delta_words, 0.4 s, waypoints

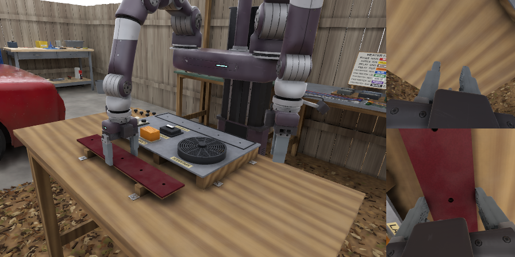R -208 366 706, 0 100 1, -68 0 -73, 79. L 236 280 588, 0 100 0, 19 0 98, 35. Base. Camera 413, 2 35 94, 100 -5 0

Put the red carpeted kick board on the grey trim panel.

R up 18 tipaway 0 close 10 L right 0 tipaway 0 B500500500
